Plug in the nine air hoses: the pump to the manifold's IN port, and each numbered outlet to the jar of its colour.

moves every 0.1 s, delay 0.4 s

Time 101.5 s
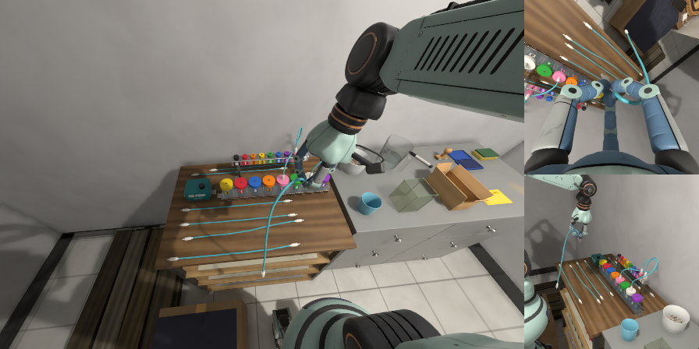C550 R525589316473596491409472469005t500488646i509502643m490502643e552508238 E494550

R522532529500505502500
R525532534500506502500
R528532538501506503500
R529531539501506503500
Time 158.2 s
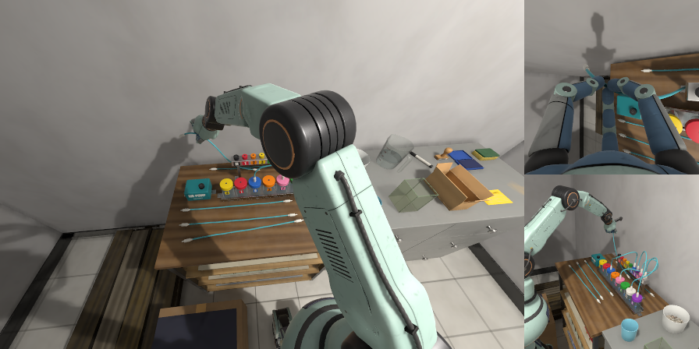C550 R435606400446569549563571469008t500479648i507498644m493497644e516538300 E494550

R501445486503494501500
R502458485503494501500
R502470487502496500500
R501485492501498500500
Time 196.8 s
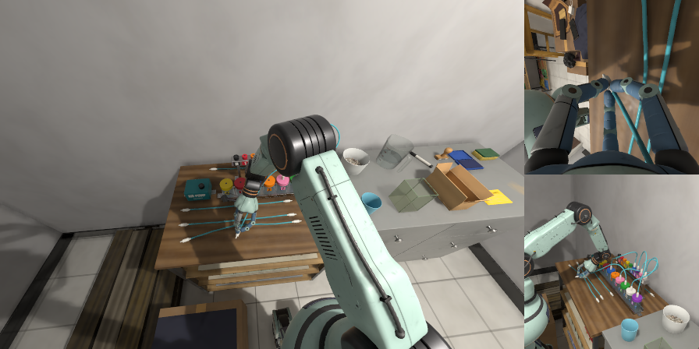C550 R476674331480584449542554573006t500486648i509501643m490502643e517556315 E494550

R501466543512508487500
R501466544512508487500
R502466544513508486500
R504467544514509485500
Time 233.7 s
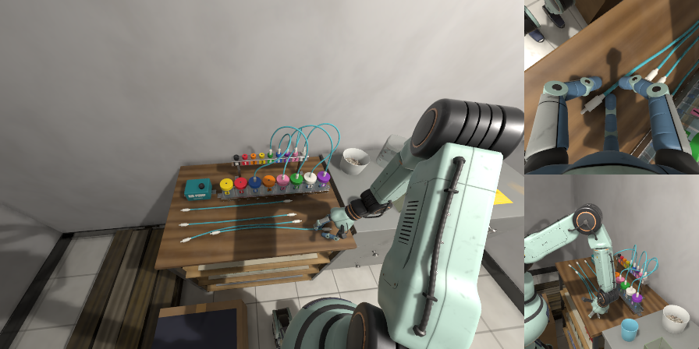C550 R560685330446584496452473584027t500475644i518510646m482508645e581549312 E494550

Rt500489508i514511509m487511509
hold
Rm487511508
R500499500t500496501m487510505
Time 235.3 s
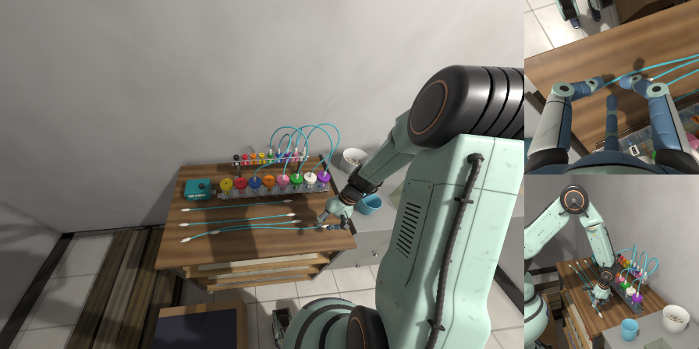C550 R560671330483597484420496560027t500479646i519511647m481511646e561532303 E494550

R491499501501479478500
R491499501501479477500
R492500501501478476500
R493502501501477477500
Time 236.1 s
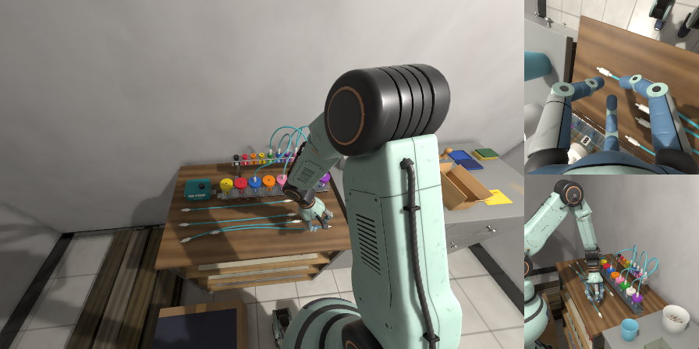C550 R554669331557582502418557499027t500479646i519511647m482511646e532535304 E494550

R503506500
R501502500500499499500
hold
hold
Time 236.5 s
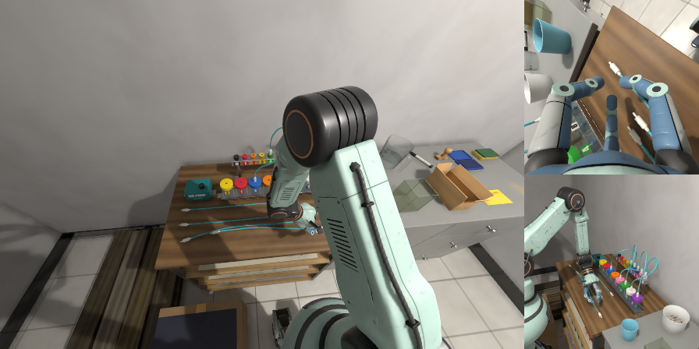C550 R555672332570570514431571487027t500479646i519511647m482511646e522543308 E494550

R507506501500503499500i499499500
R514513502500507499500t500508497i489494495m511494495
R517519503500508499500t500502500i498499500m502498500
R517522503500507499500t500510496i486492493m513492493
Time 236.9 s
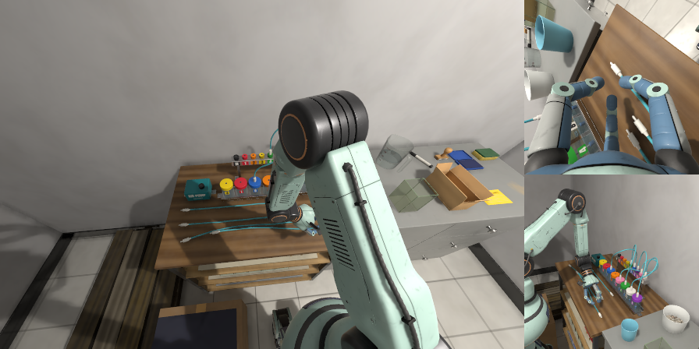C550 R555673332570570514432572487027t500479646i519511647m482511646e521544308 E494550

R513520501500505499500t500497502i503501502m497501502
R508516500i505503502m496503502
R504512500501501500500m493504504
R502508500
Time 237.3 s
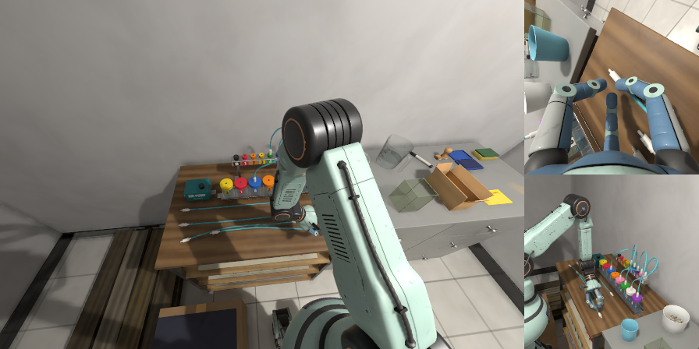C550 R563682333573568506432573495008t500486644i509505643m490506643e524552315 E494550

R500504501500500500500i502502501
Ri502504502m498503502
R501502500m497505502
Ri503506503
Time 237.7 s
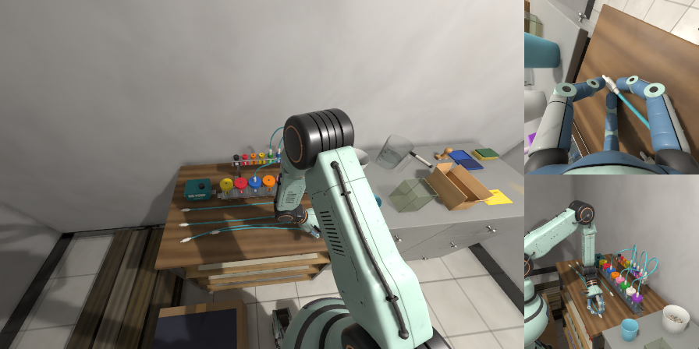C550 R564686333573568505432574496018t500481647i515506645m485506645e525557319 E494550

Rt500506500i489496499m511496499
Ri479491489m521491489
Ri481492489m519492489
Ri485496491m514496491
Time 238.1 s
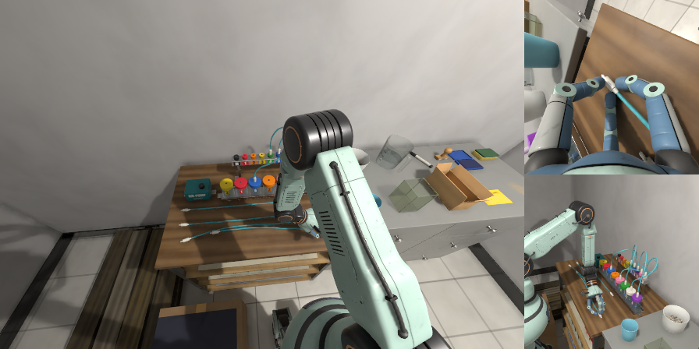C550 R564686333573568505432574496018t500481647i515506645m485506645e524557319 E494550

Rt500503499i486499493m513499493
Rt500504498
Rt500505498
hold
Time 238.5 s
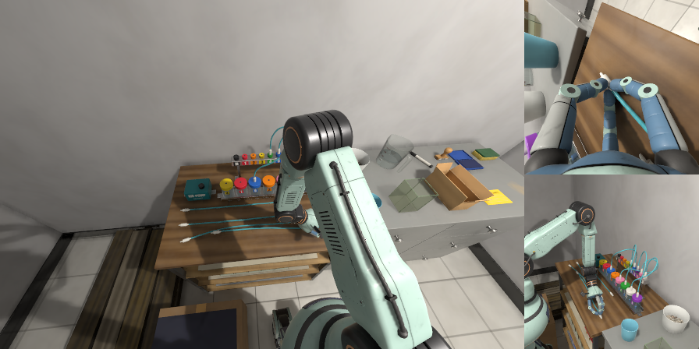C550 R564686333573568505432574496007t500485647i509501643m491501644e524558319 E494550

hold
hold
R498493500
R496485500500502499500
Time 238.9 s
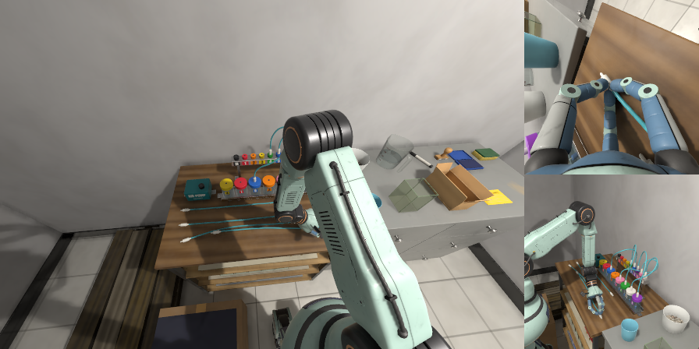C550 R564686333573568505432574496006t500486647i509502644m491502644e524558319 E494550

R493477500500506498500
R490469499500511496500
R485461499500518494500
R480454498501524492500
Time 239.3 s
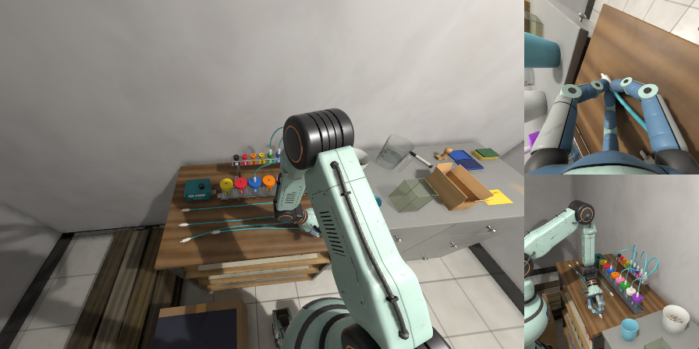C550 R563683333574567504433574497005t500487646i509502644m491502644e524555318 E494550

R476449497502528490500
R475445497504530490500
R475442497507531490500
R475440497509532490500
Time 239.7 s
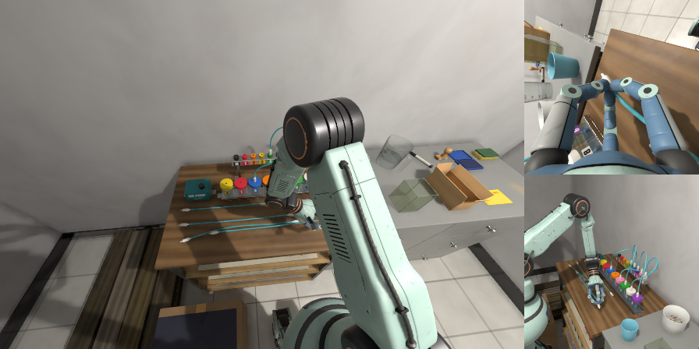C550 R557666332578561486440579514005t500487646i509502644m491502644e523547312 E494550

R476440498511531491500
R477438498514531493500
R481438498516530495500
R484437498518530496500
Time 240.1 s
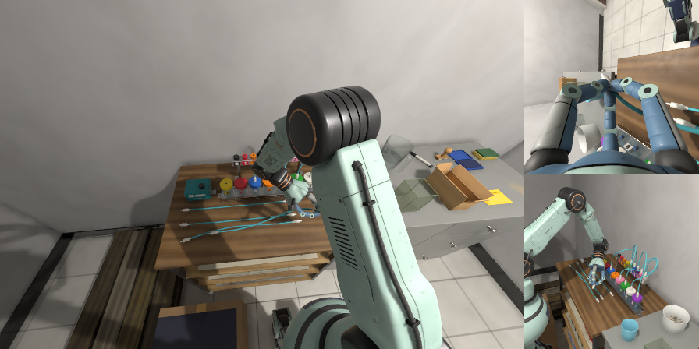C550 R544637329570554453469582549005t500487646i509502644m491502644e525540306 E494550

R487438498519529498500
R490441498519528501500
R492444499520527503500
R492448499519525504500
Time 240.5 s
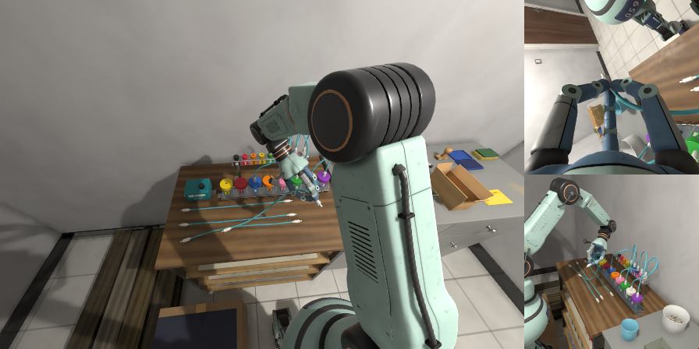C550 R535610328550564442502566575005t500487646i509502644m491502644e531528296 E494550

R491457498517521503500
R490468498515517502500
R488485499513512499500
R487500500511509496500
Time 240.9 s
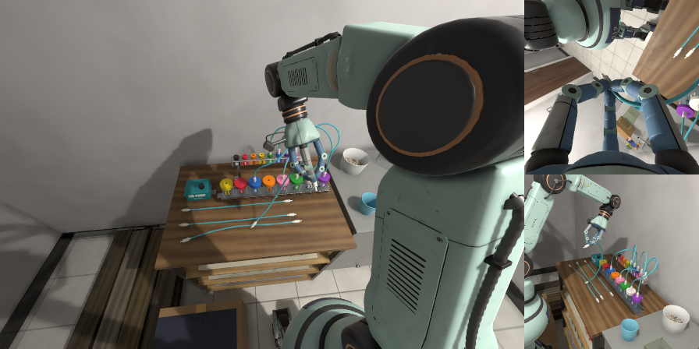C550 R531589328526581448527546585005t500487646i509502644m491502644e540517280 E494550

R488515501512509492500
R489526501513510490500
R489531502513510491500
R487533505513510492500
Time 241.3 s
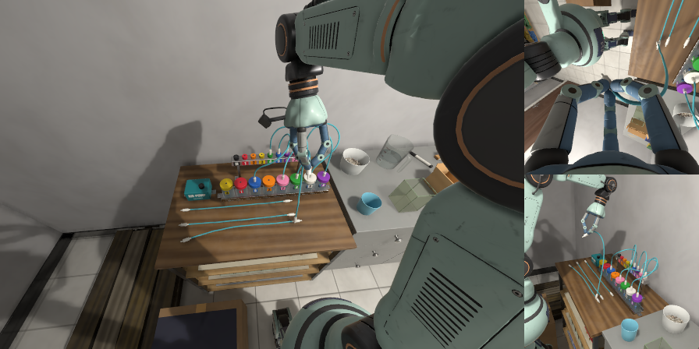C550 R526582328518591461545527585005t500487646i509502644m491502644e543513271 E494550

R483533509513509493500
R477532513513508493500
R469532517513507494500
R464532520512506496500
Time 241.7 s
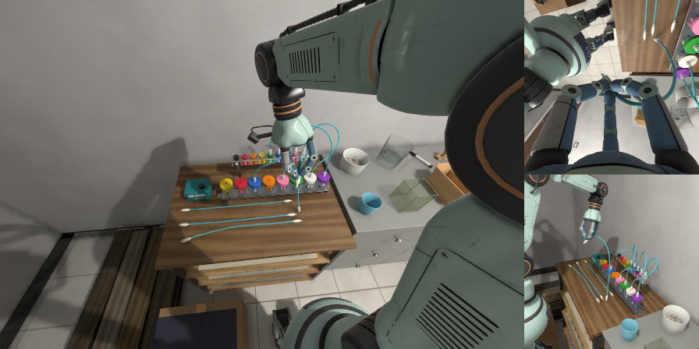C550 R521595329526593476560503580005t500487646i509502644m491502644e541512269 E494550

R460532523512505497500
R458531524511504497500
R457531524511503497500
R457531524510503497500
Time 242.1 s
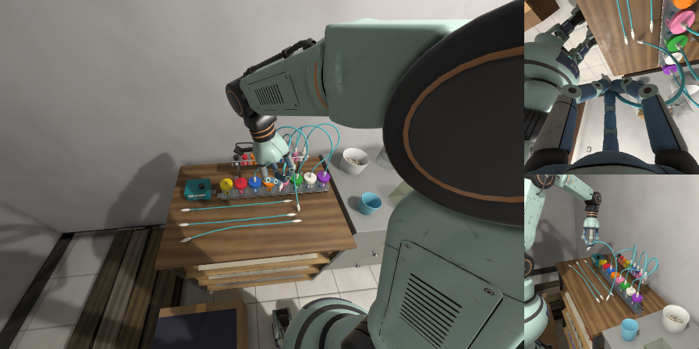C550 R508609337533594490568483571005t500487646i509502644m491502644e532517276 E494550

R457531525510503497500
R456531526510503497500
R457531526511503498500
R458530526512502497500
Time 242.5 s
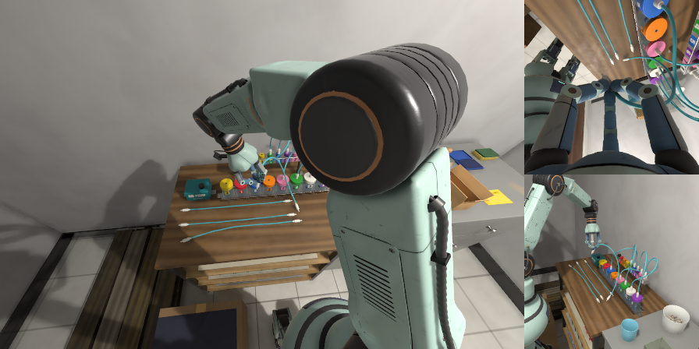C550 R489623347538592503571469563005t500487646i509502644m491502644e518527287 E494550

R459530526513499496500
R460530527514496496500
R467527526514493496500
R475524523511491495500
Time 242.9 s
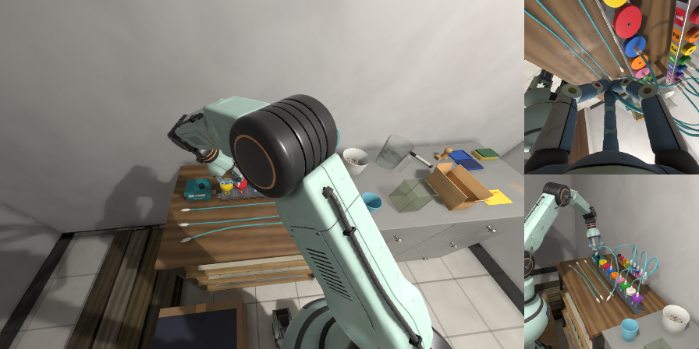C550 R468638360544588518571454553005t500487646i509502644m491502644e501544295 E494550

R486519518507492496500
R495513512504494498500
R500506506
hold
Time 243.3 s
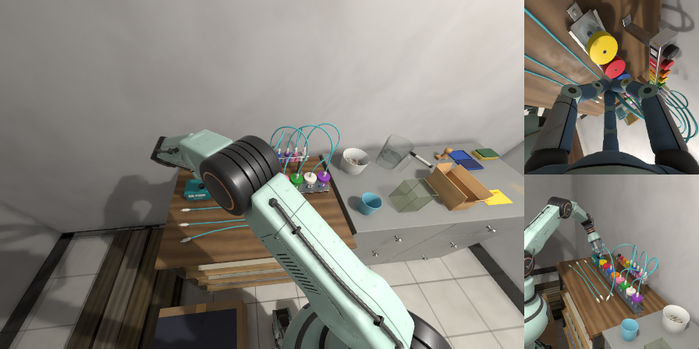C550 R455650371547580537563441551005t500487646i509502644m491502644e489562298 E494550

hold
hold
hold
hold
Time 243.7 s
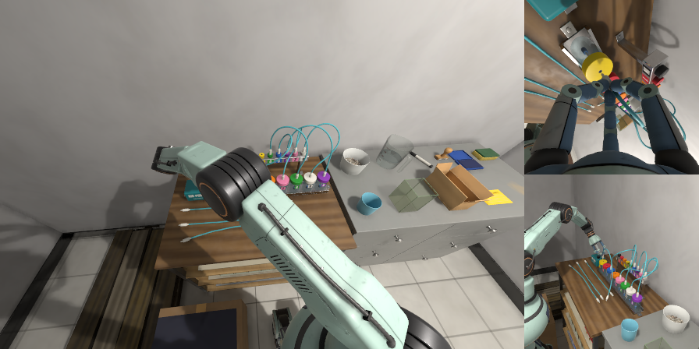C550 R454652373546579540560439551005t500487646i509502644m491502644e487565299 E494550

hold
R501502501
R503504501500500501500
R503505501500500502500
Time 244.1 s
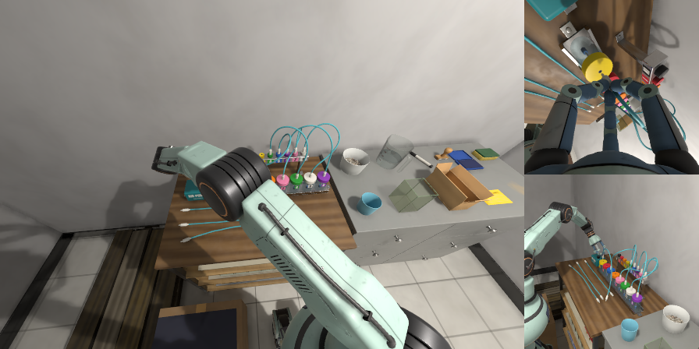C550 R454652373546579540560439551005t500487646i509502644m491502644e487565299 E494550

R502504501499500503500
R503504500
R503503500
R502502500
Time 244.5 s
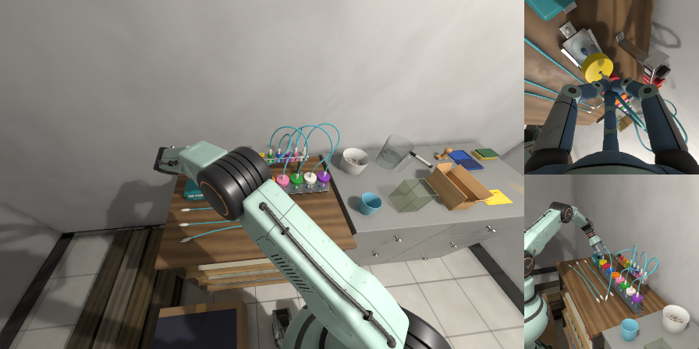C550 R455654374544580540562440551005t500487646i509502644m491502644e488565299 E494550

R502502500
R502502500
R502502501
R501502500
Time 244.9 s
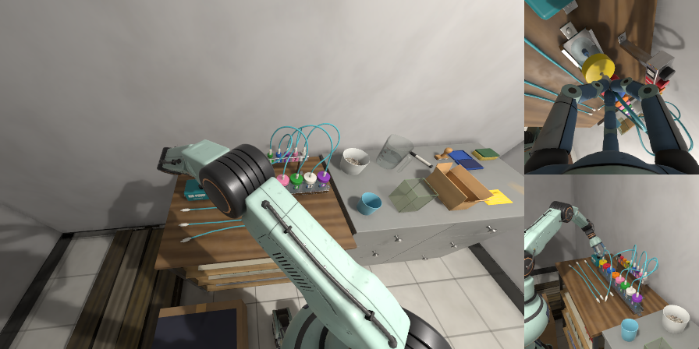C550 R456655374543581539562441552005t500487646i509502644m491502644e489564300 E494550

R500503500
R500504500
R500505500
hold
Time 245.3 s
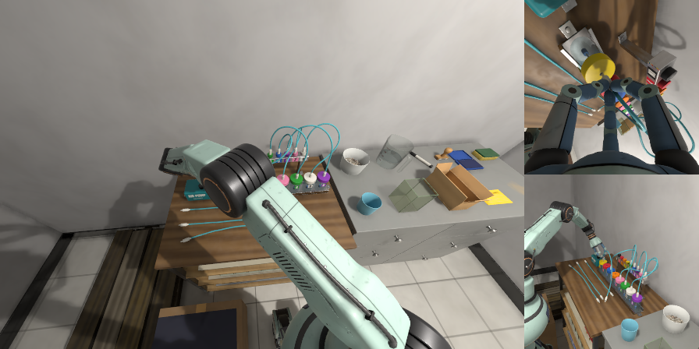C550 R457656374544581539562441552005t500488646i509502644m490502644e489564300 E494550

hold
Rt500497501
Rt500495502
Rt500494502
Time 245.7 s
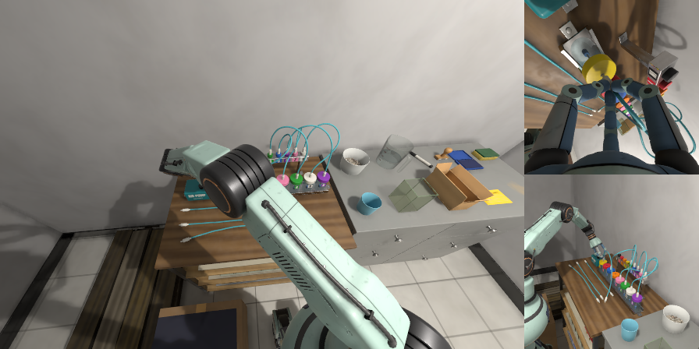C550 R457656374543581540562441552005t500488646i509503644m490503644e488565300 E494550

Rt500498501
Rt500502500
Rt500503499
R500506500
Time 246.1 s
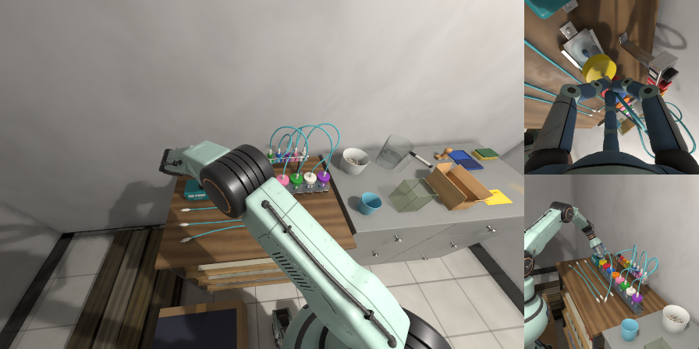C550 R457656374544581540562441552008t500484648i509503644m490503644e488565300 E494550

R499509501
R499511500
R499512500
R499513500
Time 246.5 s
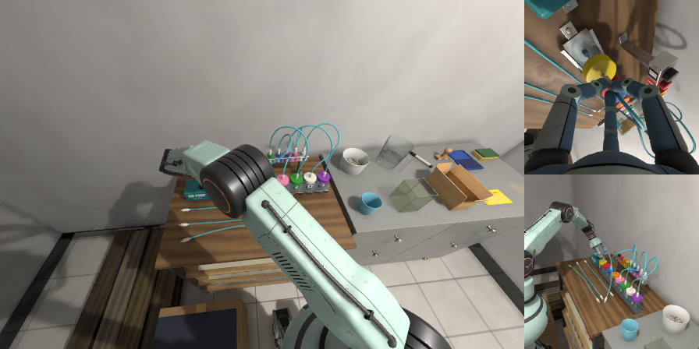C550 R456657374544581540562441552006t500486647i509503644m490503644e488565300 E494550

R499514500
R500514500
R500514500
R500513500
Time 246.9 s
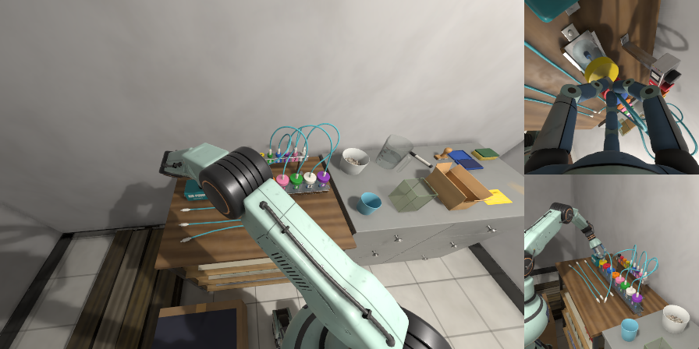C550 R455658374544581540562441551009t500486647i508507644m490507644e487566301 E494550

R500513500
R500510501
R499510500
R499509500
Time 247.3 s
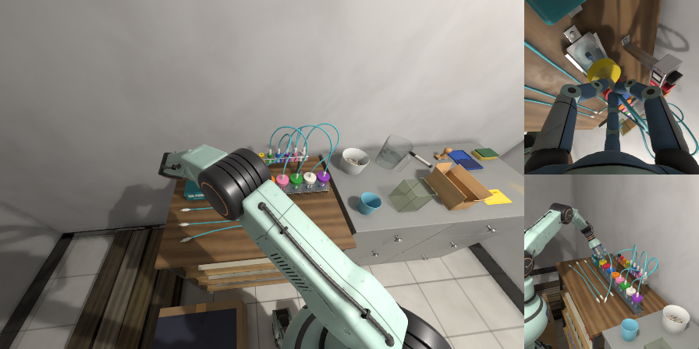C550 R455659373544580540562441551010t500486647i509508644m490508644e487567301 E494550

hold
R501505501
R502501502
R503498502
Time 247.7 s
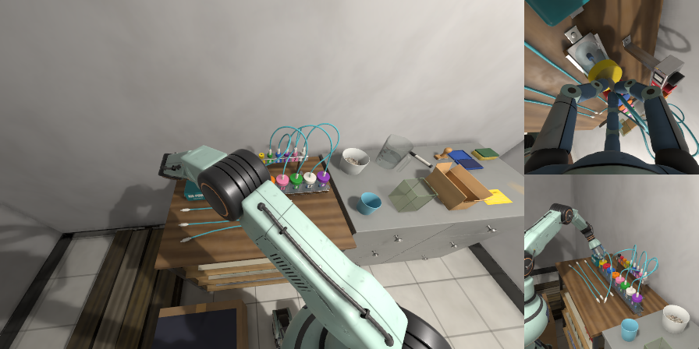C550 R455659373544580540562441551010t500486647i509508644m490509644e487567300 E494550

R502496502
R501497502
R500498501i487498493m513498493
hold
Rt500501500
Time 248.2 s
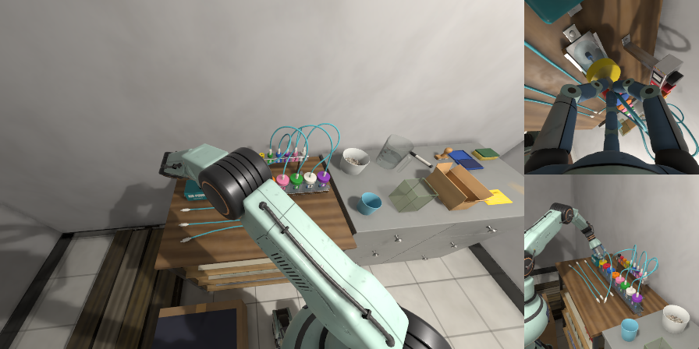C550 R456658373544581540562441552007t500486647i509504644m490504644e488566300 E494550

Rt500497500i495502499m505502499
Rt500491499i512511503m490511503
Ri514512503m488512503
Rt500496500i513511503m488511503
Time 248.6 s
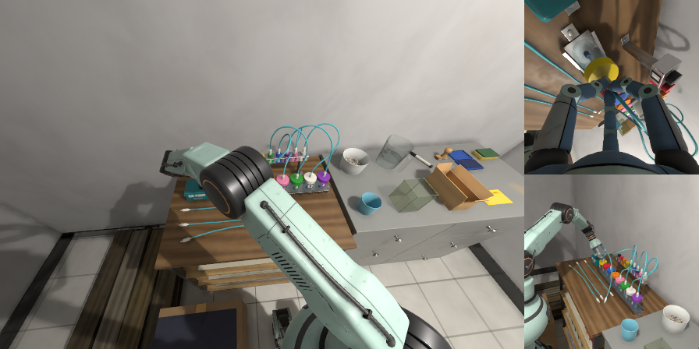C550 R456658374544581539562441552006t500486647i509502644m490502644e488566300 E494550

Ri504502501m496502501
Ri499498500m501498500
Ri497497499
R498497497
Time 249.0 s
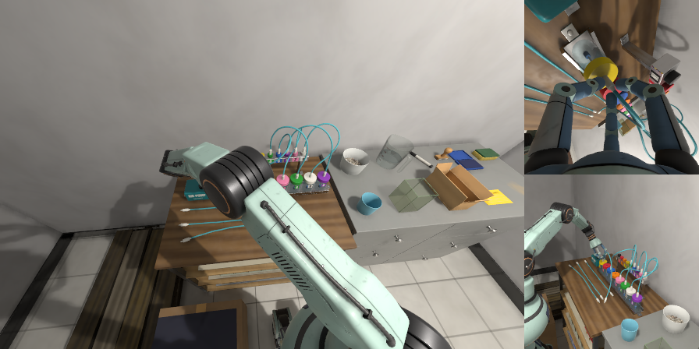C550 R456658374543581540562441552028t500478646i519511646m482512646e488566300 E494550

R494492493i499499500m501499500
R489484488499499499500
R486478484498497499500
R492476482495494499500
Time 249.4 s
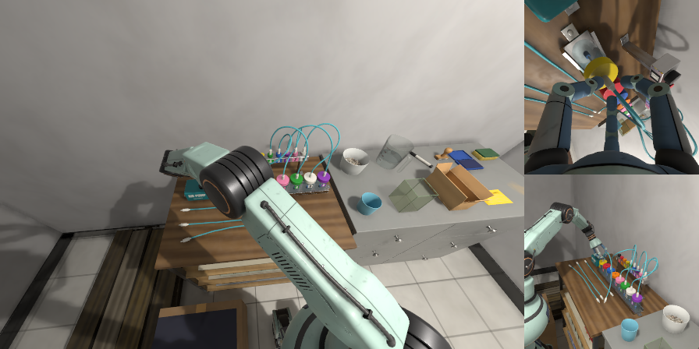C550 R456658374544581539562441552029t500478647i519511647m480511647e488565300 E494550

R504475480490489497500
R521479481485484496500
R538486483481480495500
R549493484479477495500
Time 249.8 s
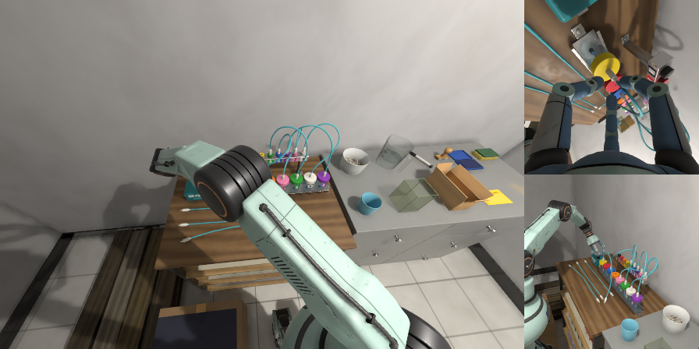C550 R452648367543582539559442557028t500479647i519511647m481511647e488559296 E494550

R554498485478476496500
R556503487478476497500
R555506489479475497500
R553509490480474497500
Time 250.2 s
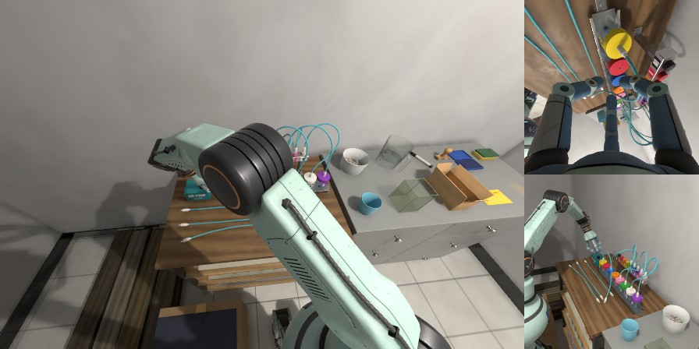C550 R463642360539587530538455581027t500479647i519511647m481511647e500543293 E494550

R551511491481473497500
R549514494482472496500
R547516496483473496500
R545518499483473496500
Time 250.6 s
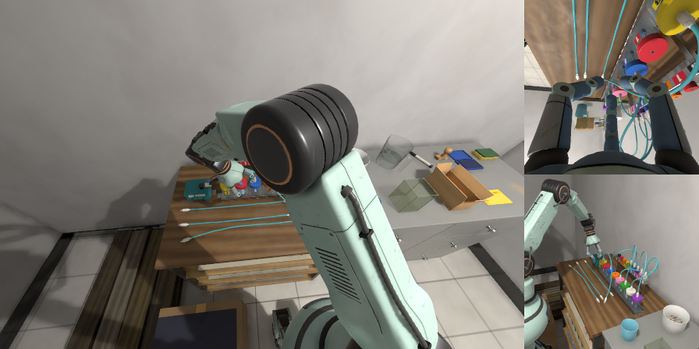C550 R490644353534593515496486599027t500479647i519511647m481511647e514533293 E494550

R542519502482473495500
R538519506480475495500
R534518510478477496500
R527518513478483498500
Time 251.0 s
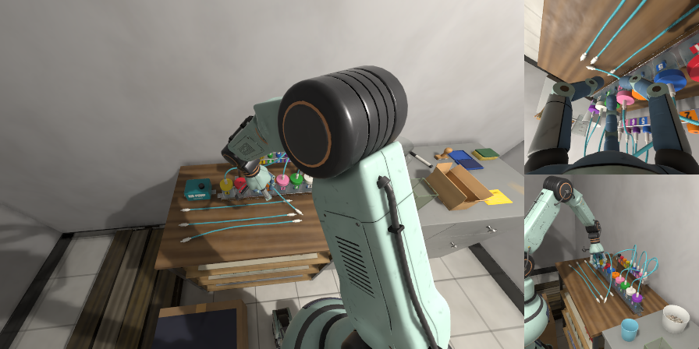C550 R509650351535594506460510591027t500479647i519511647m481511647e522531296 E494550

R520518513478488499500
R513518509482493499500
R508518504489496499500
R504512501495498499500
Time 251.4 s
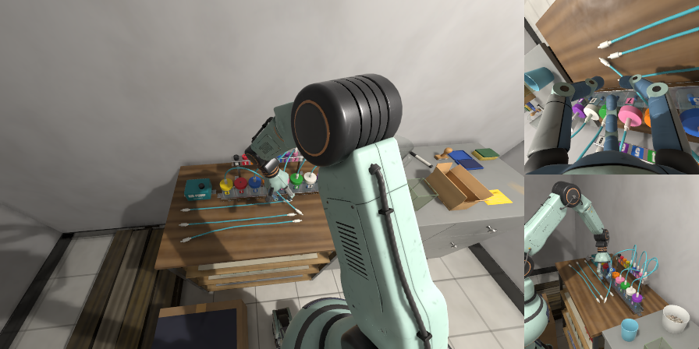C550 R525658354541591490432537564027t500479647i519511647m481511647e526540307 E494550

R502505500498499500500
hold
hold
R503509499500503499500t500502500i498499500m503499500
